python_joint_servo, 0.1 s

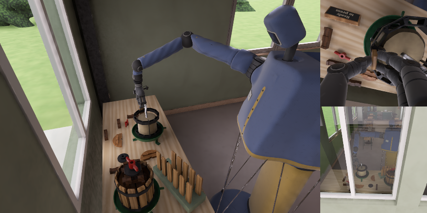R joints 106 38 -125 79 -67 20 1, 890 -371 283, -3 4 -100, -65 76 5, 5, tips 0 -13 176, 15 15 178, -15 15 178. Torso joints 776. Base. Camera 471 882 1095, 17 -83 -54, -98 -18 -4
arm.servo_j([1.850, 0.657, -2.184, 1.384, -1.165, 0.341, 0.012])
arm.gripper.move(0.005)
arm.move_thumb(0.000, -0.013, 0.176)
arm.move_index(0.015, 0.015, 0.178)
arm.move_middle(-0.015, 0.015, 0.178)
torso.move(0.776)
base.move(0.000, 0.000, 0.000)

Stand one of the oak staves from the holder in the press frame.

arm.servo_j([1.826, 0.659, -2.176, 1.382, -1.153, 0.322, 0.013])
arm.gripper.move(0.000)
arm.move_thumb(0.000, 0.012, 0.163)
arm.move_index(0.015, -0.007, 0.168)
arm.move_middle(-0.015, -0.007, 0.168)
